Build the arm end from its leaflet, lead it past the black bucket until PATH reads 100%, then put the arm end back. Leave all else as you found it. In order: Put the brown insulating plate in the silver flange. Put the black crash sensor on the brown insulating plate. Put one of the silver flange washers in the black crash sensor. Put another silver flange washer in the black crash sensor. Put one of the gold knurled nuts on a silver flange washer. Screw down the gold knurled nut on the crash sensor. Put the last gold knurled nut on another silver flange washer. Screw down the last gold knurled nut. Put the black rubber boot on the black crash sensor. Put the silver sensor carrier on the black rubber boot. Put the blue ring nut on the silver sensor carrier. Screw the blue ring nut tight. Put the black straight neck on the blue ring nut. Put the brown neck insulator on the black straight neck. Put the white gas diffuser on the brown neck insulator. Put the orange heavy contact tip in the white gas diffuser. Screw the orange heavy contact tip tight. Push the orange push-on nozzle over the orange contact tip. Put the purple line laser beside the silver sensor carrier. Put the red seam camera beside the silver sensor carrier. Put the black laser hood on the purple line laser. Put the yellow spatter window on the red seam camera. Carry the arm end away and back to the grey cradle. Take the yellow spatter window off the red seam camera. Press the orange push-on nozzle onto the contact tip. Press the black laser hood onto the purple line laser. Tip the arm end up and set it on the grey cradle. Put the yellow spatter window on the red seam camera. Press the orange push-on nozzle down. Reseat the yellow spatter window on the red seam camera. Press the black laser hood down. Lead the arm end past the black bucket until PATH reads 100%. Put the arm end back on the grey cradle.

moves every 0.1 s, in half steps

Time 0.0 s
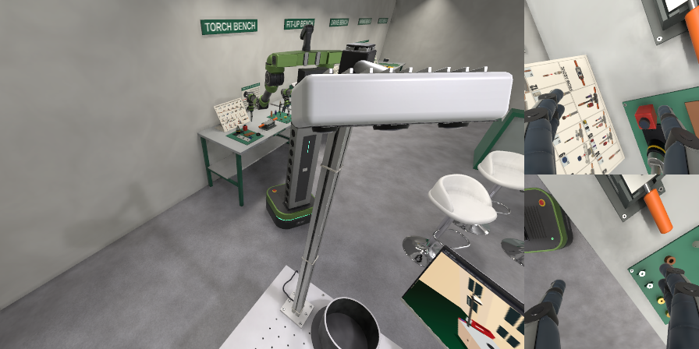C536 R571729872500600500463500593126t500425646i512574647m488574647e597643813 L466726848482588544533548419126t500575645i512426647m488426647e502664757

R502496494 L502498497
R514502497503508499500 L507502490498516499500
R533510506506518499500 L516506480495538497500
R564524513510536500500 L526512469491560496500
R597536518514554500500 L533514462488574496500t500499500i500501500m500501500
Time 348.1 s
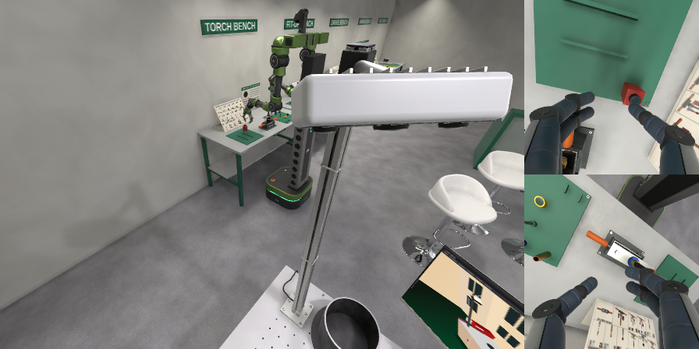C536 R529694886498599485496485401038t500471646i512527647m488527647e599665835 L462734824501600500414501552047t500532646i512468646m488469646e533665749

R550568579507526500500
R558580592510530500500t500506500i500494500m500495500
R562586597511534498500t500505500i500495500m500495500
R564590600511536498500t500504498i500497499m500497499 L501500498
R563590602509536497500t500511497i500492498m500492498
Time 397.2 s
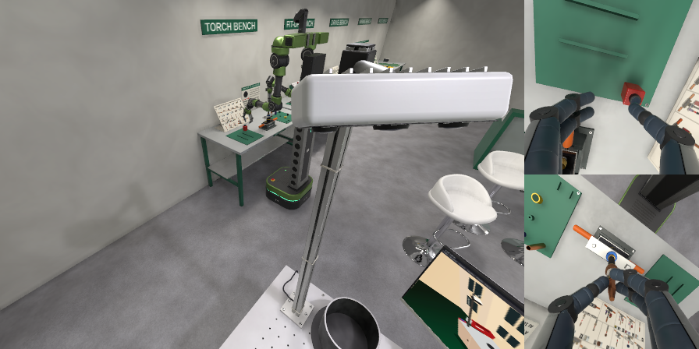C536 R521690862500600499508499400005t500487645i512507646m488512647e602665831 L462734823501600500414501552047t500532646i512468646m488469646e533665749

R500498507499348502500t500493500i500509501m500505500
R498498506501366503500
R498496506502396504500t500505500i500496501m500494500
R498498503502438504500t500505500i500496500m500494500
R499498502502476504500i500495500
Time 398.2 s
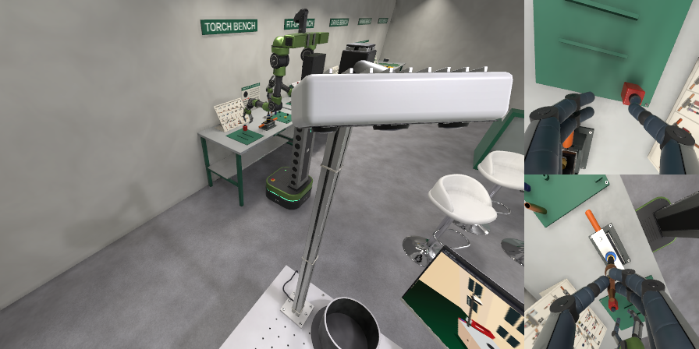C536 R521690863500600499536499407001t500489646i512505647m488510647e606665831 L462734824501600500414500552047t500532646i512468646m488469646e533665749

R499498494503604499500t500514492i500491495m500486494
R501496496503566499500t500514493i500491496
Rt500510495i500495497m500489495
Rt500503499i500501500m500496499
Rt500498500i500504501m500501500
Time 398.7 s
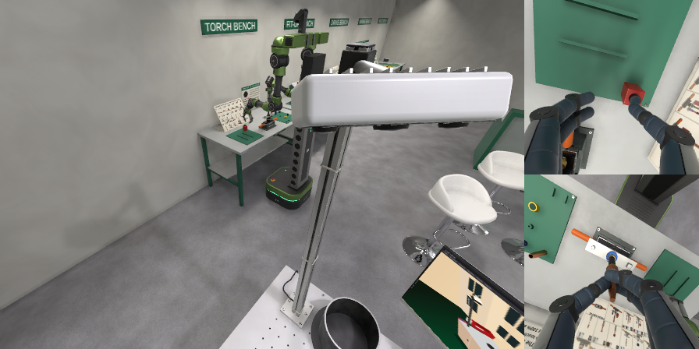C536 R521690862500600500490500401000t500491645i512500644m488510647e599665832 L462734824501600500414501552047t500532646i512468646m488469646e533665749

Rt500497500i500505501m500502500
Rt500496500i500506501m500503499
Rt500496501i500506501m500504500
Rt500491501i500514502m500508500
Rt500493501m500507500
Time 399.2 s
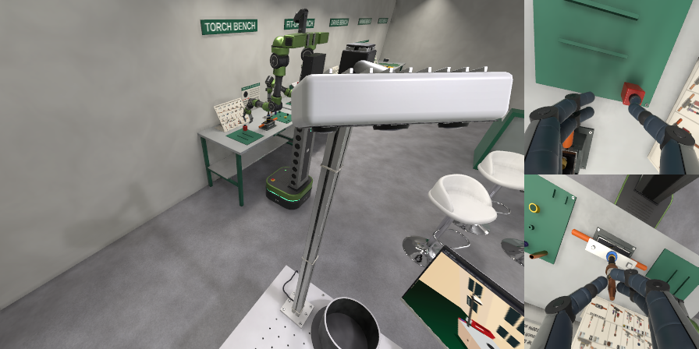C536 R521689862500600500489500401010t500484645i512509645m488515647e599665832 L462734823501600500414501552047t500532646i512468646m488469646e533665749

Rt500495500i500510501
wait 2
Ri500502500
hold
R501500498500492500500i500501500m500499500
R502500501500450500500t500505499i500497500m500496499
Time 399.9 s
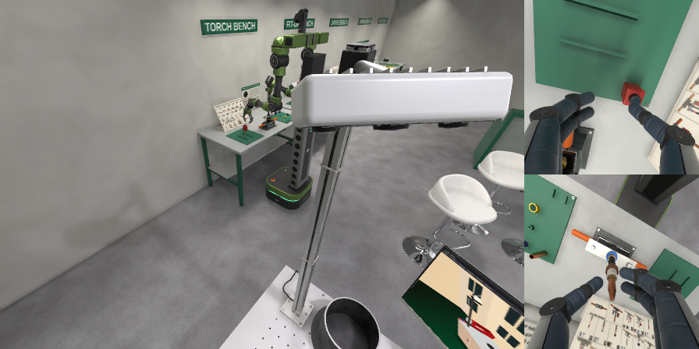C536 R521689862500600500490500401023t500480645i512519646m488520647e599665832 L462734824501600500414501552047t500532646i512468646m488469646e533665749

R503500502499404502500t500502500i500498500m500497500
R504500505499364502500t500505498i500496499m500496498
R501498506501350503500t500499500i500500501m500499500
R498496506502366504500t500499500i500500501
R497496505504396505500t500502501i500497500m500498501
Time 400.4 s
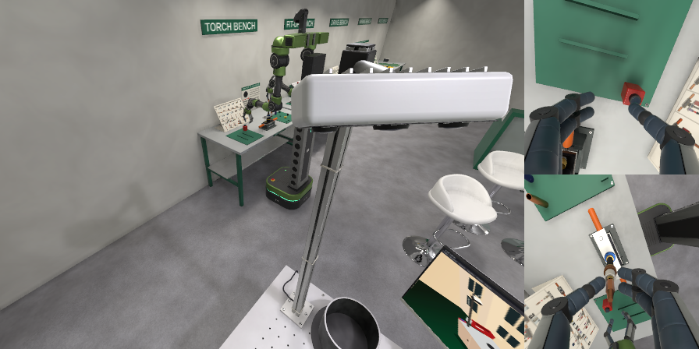C536 R521690863501600499561498421017t500482645i512517647m488516646e609665830 L462734823501600500414500552047t500532646i512468646m488469646e533665749

R498498503502436504500i500494500m500496501
Rm500495500
Rt500504500i500495500m500495500
Rt500505500i500494500m500494500
R501498498i500494500m500495500
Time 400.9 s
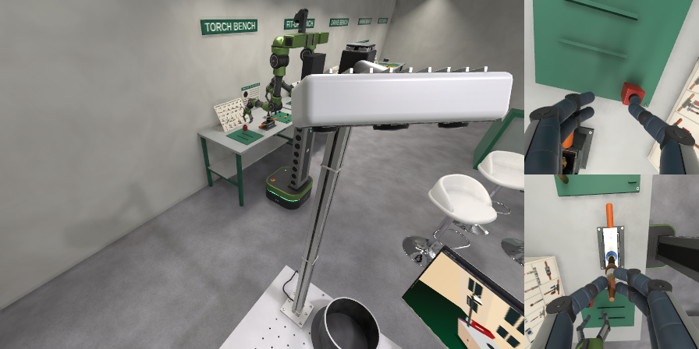C536 R521690863500600500580500441006t500487645i512510647m488511647e612665829 L462734824501600500414501552047t500532646i512468646m488469646e533665749

Rt500505500i500494500m500494500
Rt500503499i500498499m500497499
Rt500509496i500495497m500492496
Rt500514493i500492495m500488494
Rt500515492i500491495m500486493
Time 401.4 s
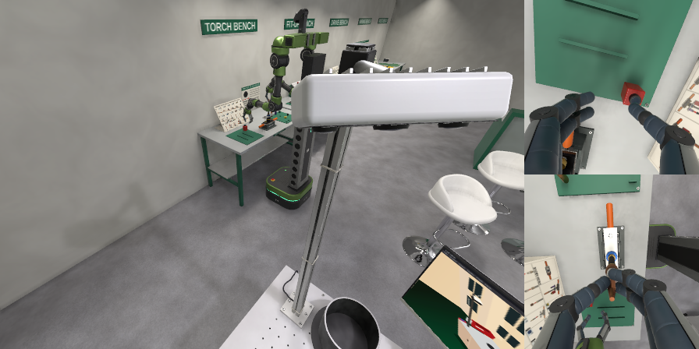C536 R521690864500600500580500441000t500490645i512503644m488509647e612665829 L462735824501600500414501552047t500532646i512468646m488469646e533665749

Ri500493497m500485493
hold
Rt500513494
hold
hold
R502496497
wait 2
R505496496500548500500
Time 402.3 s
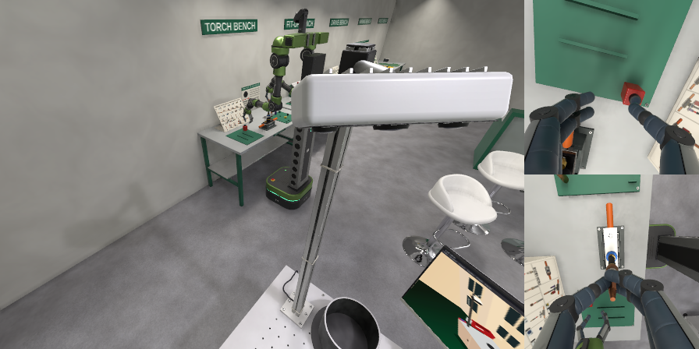C536 R521690863500600500580500441000t500491644i512499643m488509647e612665829 L462734824501600500414501552047t500532646i512468646m488469646e533665749

R506496495500596500500
R506496492500638500500
R504496491502652501500
R500496493502636501500
R499496494503606499500
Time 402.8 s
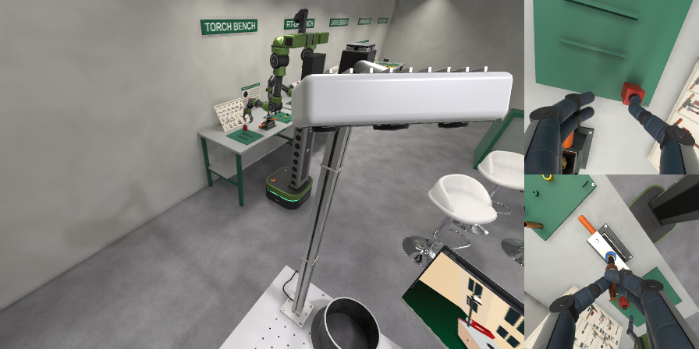C536 R522690862500600499518499402000t500491644i512499643m488509647e604665831 L462734824501600500414501552047t500532646i512468646m488469646e533665749

R501496496503566499500
R501496496501536498500
hold
R502496497500504500500
hold
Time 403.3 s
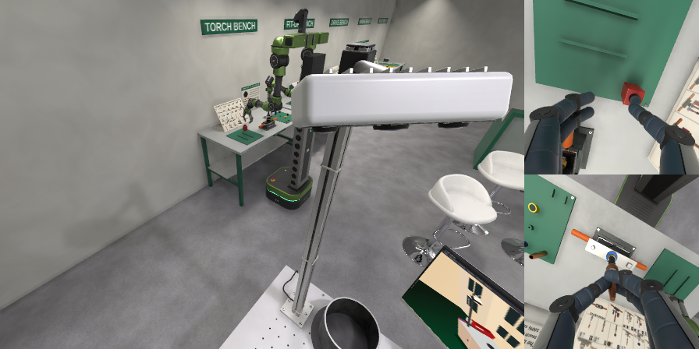C536 R521690862500600500489500401000t500491644i512499643m488509647e599665832 L462734824501600500414501552047t500532646i512468646m488469646e533665749

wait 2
Rt500507497i500498499m500492497
Rt500501500i500499500m500499500
Rt500499500i500502500m500502500
Rt500498500i500503500m500503500
Rt500497499i500505500m500504499
Rt500493499i500511501m500507499
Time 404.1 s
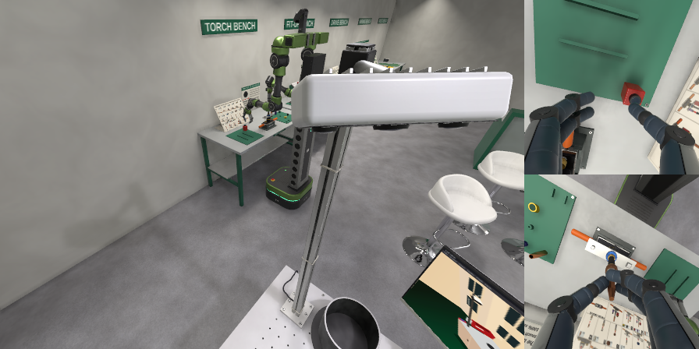C536 R521689862499600500489500401002t500488645i512502643m488512647e599665832 L462734823501600500414501552047t500532646i512468646m488469646e533665749

Rt500492500i500512503m500505500
Rt500495501i500511503
Rt500499501i500508502m500501500
hold
hold
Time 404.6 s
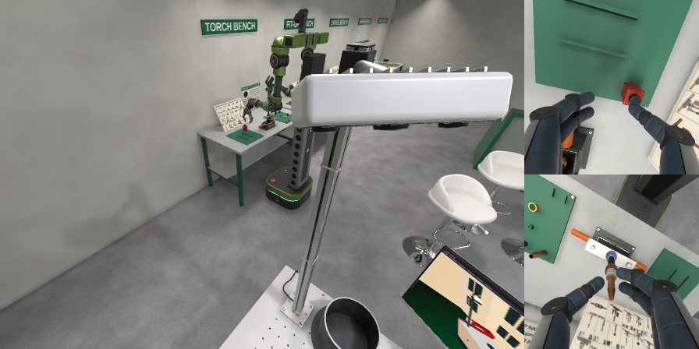C536 R521689862500600500489500401017t500482645i512516646m488517647e599665832 L462734824501600500414501552047t500532646i512468646m488469646e533665749

hold
hold
R503500499
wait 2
R501502503500452500500
R501502506501404498500
R502502508501360498500
R500498507500348500500t500504500i500497500m500496500
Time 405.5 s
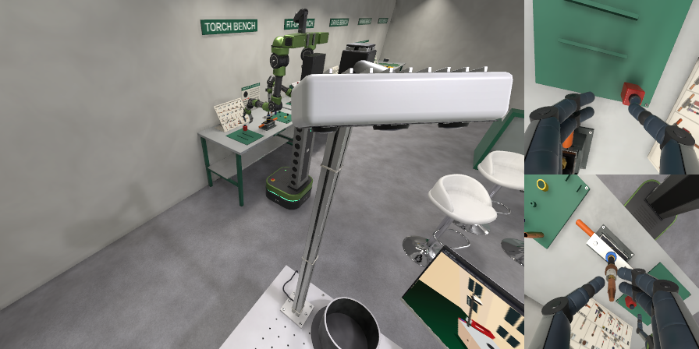C536 R521690863501600499525499403018t500482646i512516646m488517647e604665831 L462735824501600500414501552047t500532646i512468646m488469646e533665749

R498498506501366503500t500505500i500496500m500495500
R497496505501396506500t500505500m500495500
R498498503502436504500t500505500i500496500m500495500
R499498502502472504500t500505500i500496500m500495500
R501498498502522501500t500505500i500496500m500495500
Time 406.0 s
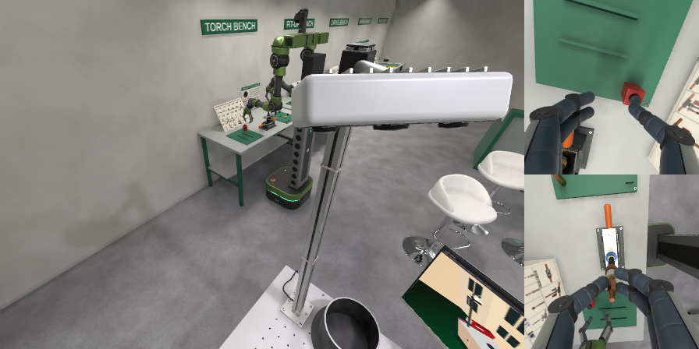C536 R521690864501600500579500439006t500488646i512511646m488511647e611665829 L462734824501600500414501552047t500532646i512468646m488469646e533665749

R505500496500566500500t500501500i500496501m500499500
R505500493500610500500i500496500
R505500493500636500500t500500499i500495500
R502498494502640501500t500506498i500498499m500495499
R500496493502628501500t500507497i500498498m500494498
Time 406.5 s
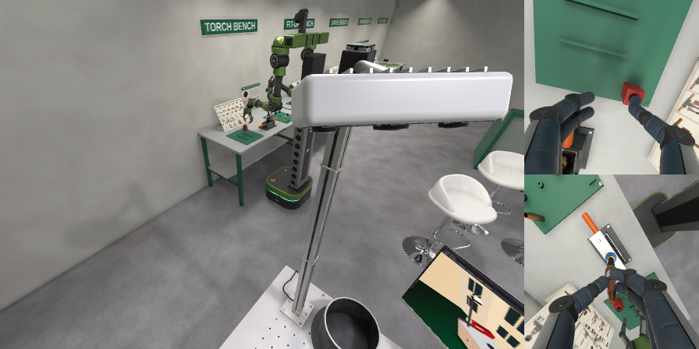C536 R522690863501600499528499404003t500489646i512506647m488511648e605665831 L462734824501600500414500552047t500532646i512468646m488469646e533665749

R499496494503590499500t500502500i500501500m500498499
R498496496503552499500t500497501i500503501m500500499
Rt500495501i500505502m500502500
R501498498t500494501i500505501m500503500
Rt500494500i500506500m500504500
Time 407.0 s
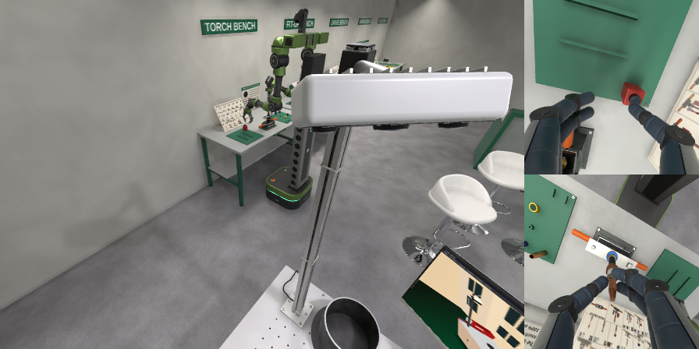C536 R521690862500600500489500401008t500486646i512509647m488513648e599665832 L462734824501600500414501552047t500532646i512468646m488469646e533665749

R503500499500492500500t500495499i500508499m500505499
R502500501500450500500i500506500
R502500504498404499500m500502499
R501500506500364500500
R500498507499350502500t500504500i500496500m500495500
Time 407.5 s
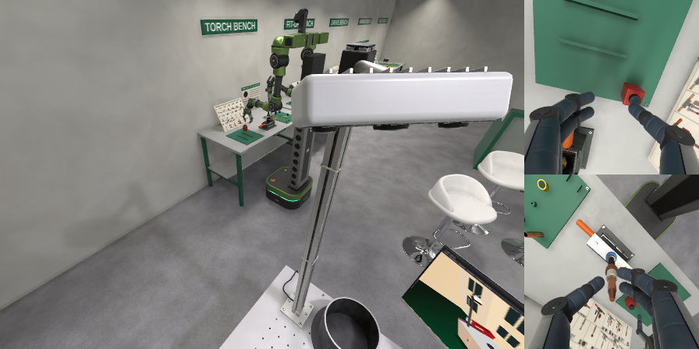C536 R521690863502600499526499403018t500481645i512516647m488517646e604665831 L462735823501600500414501552047t500532646i512468646m488469646e533665749

R498496506501366503500t500505500i500495500
R498496506501396506500t500505500i500494500
R498496503502436504500t500505500i500495500m500495500
R499498502501474503500t500505500i500494500m500495500
R501498498501522503500t500505500i500494500m500495500
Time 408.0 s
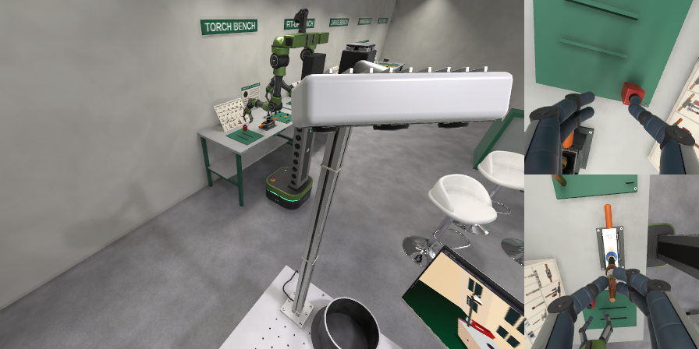C536 R521690864501600500579499439005t500488646i512509647m488512647e611665829 L462734824501600500414501552047t500532646i512468646m488469646e533665749

R505500496500566500500t500505500i500495500m500500499
R506500492500610500500t500503498i500498498m500495498
R506500492500636500500t500508495i500495496m500491496
R501498491502640501500t500511494i500494496m500489496
R500498493503628499500t500509496i500496498m500492497
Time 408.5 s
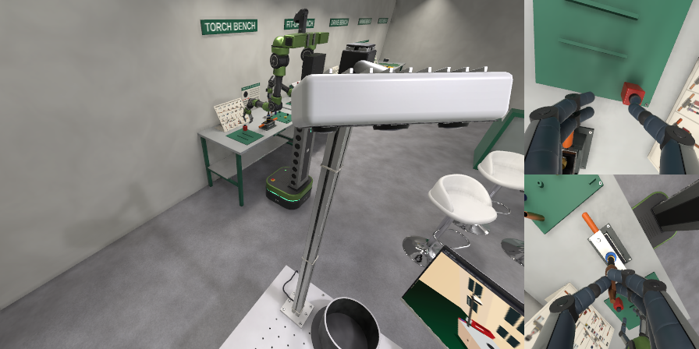C536 R521690863500600499528498404000t500491644i512502644m488510647e605665831 L462734824501600500414501552047t500532646i512468646m488469646e533665749

R499496494503590499500t500502500i500501501m500498499
R501496496503552499500t500498501i500504502m500501500
Rt500497501i500505502m500503500
Rt500496500i500506501m500504500
Rt500495500i500506501m500505500
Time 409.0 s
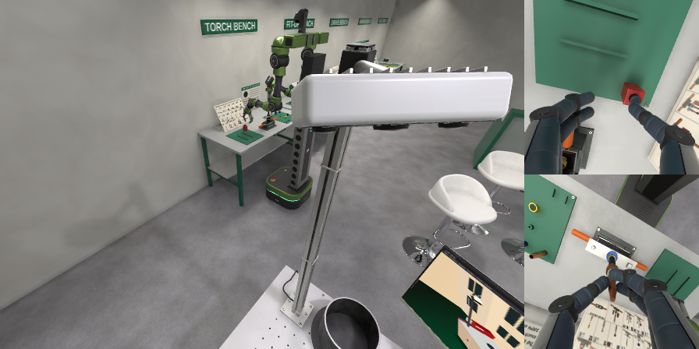C536 R521690862500600500489500401004t500488646i512506646m488513647e599665832 L462734823501600500414501552047t500532646i512468646m488469646e533665749

R501500498500492500500t500494500i500510501m500505500
R502500501500450500500i500509501m500502500
R502500504500404500500m500501500
R501498506500364500500
R500498507500350500500t500505500i500496500m500495500
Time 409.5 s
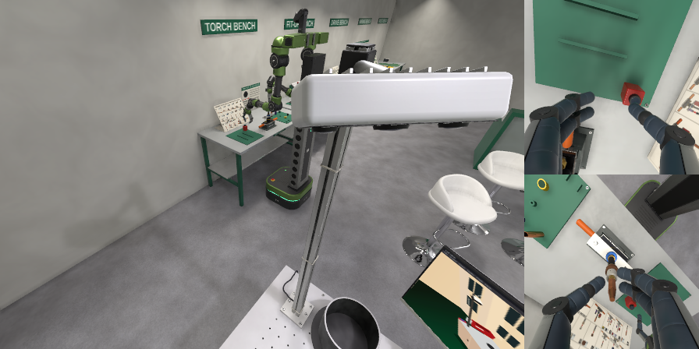C536 R521690863501600499526499403017t500482646i512516647m488517647e604665831 L462735823501600500414501552047t500532646i512468646m488469646e533665749

R498496506501366503500
R497498505502396504500t500505500i500495500m500494500
R498498503501436506500t500505500i500495500m500494500
R499498502501474503500t500505500i500495500m500494500
R501498498501522503500t500506500i500495500m500494500
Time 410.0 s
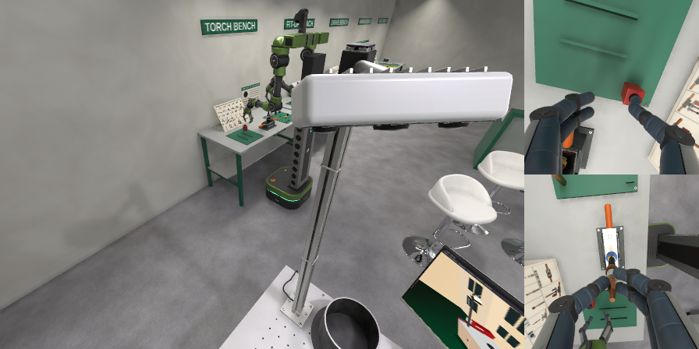C536 R521690864500600500579500439004t500489646i512510647m488511648e611665829 L462734824501600500414501552047t500532646i512468646m488469646e533665749

R505498496500566500500t500500499i500495500m500499499
R505500493500608500500t500505498i500498499m500494498
R506500492500636500500t500511495i500495497m500490496
R503498492502640501500t500517492i500491495m500486494
R502498494503628499500t500513494i500494497m500489495
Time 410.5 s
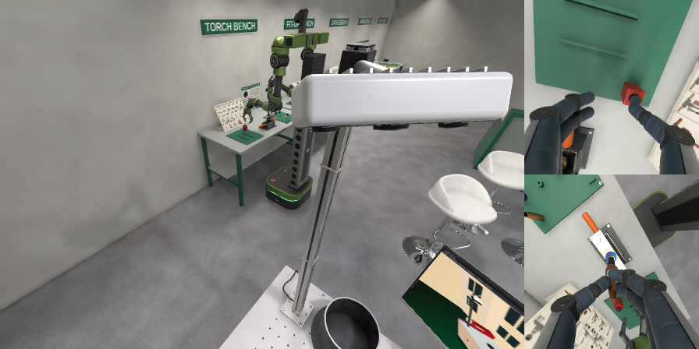C536 R521690863500600499528499404000t500491645i512503644m488510647e605665831 L462734824501600500414501552047t500532646i512468646m488469646e533665749

R501498496503590499500t500503499i500500501m500496499
R501496496503552499500t500497501i500505503m500501500
Rt500495501i500507502m500502500
Rt500495500i500507501m500503499
Rt500495500i500507501m500504500
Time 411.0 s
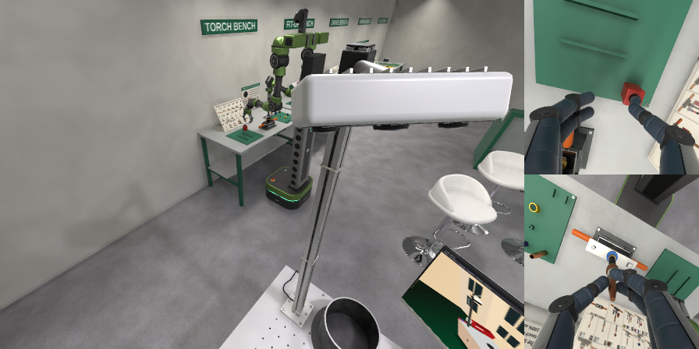C536 R521690862500600500489500401005t500487646i512507646m488513648e599665832 L462734823501600500414500552047t500532646i512468646m488469646e533665749

R501500498t500494500i500510501m500506500
Rm500504500
Rm500502499
R501498498500498500500
hold
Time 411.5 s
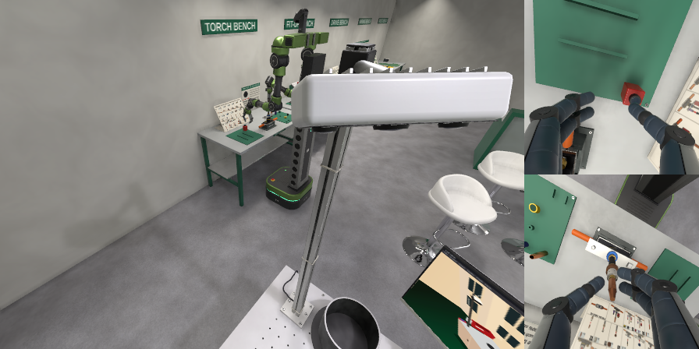C536 R521690862500600500489500401018t500482646i512516647m488517647e599665832 L462734824501600500414501552047t500532646i512468646m488469646e533665749

hold
hold
R502500501498452499500
R503500502497404501500
R504500505499360502500
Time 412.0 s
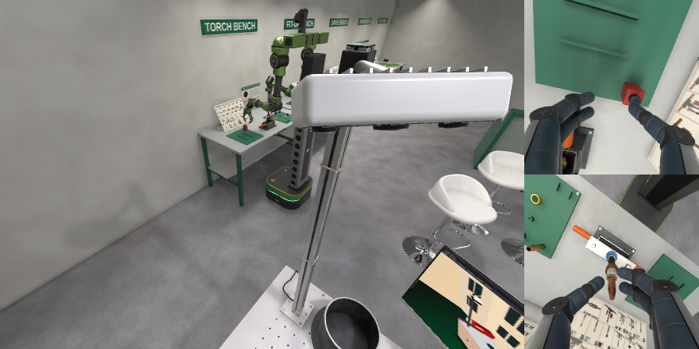C536 R521690862501600499507499400018t500481646i512517647m488517647e601665832 L462735824501600500414501552047t500532646i512468646m488469646e533665749

R503498507501348503500
R499496504502366504500
R497496505502396504500
R498496503502436504500
R499498502501466503500t500506500i500495500m500496500
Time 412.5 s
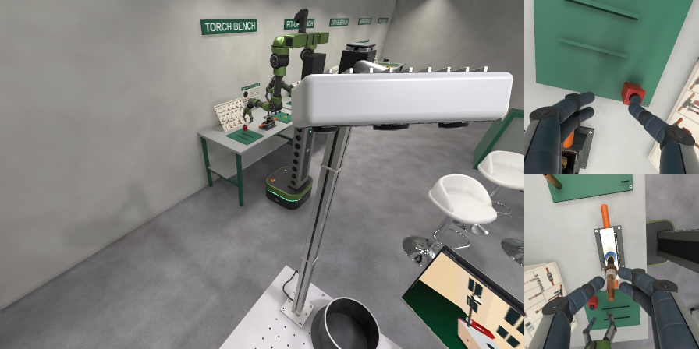C536 R521690863501600500577499436018t500481646i512517647m488517647e611665829 L463734824501600500414500552047t500532646i512468646m488469646e533665749

R500498500i500494500m500495500
R501500498499504502500t500506500m500495500
R505500496500548500500t500506500i500494500m500495500
R506500495500596500500t500506500i500494500m500495500
R506500492500636500500t500502499i500494499m500495500
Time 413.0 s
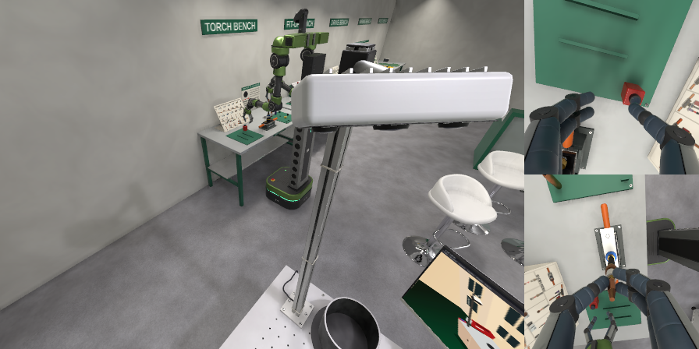C536 R521690863501600499569499427004t500489647i512509647m488511647e610665829 L462734824501600500414501552047t500532646i512468646m488469646e533665749

R504498491502652501500t500503498i500498499m500499499
R500498493503636499500t500509496i500496498m500495498
R499496494503606499500t500516493i500492496m500491496
R501496496503566499500t500518491i500490495m500488494
R501496496501536498500t500512494i500494497m500490496
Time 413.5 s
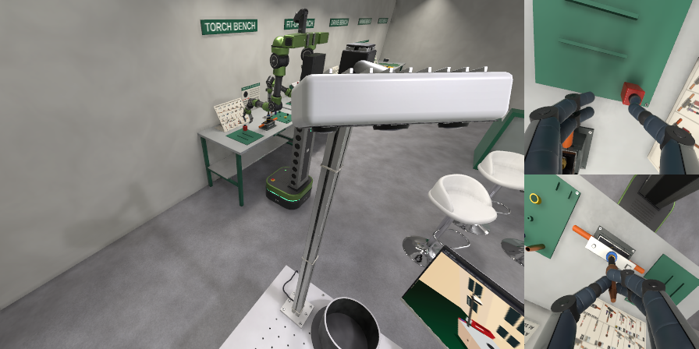C536 R521690862500600499495499400000t500492645i512501644m488511647e600665832 L462735824501600500414501552047t500532646i512468646m488469646e533665749

Rt500503499i500501501m500497499
R499496497500496500500t500497501i500505502m500501500
R500496500500452500500t500496501i500507502m500502500
R501498503500402500500t500495500i500507501m500503500
R501498506500364500500t500495500i500507501m500505500
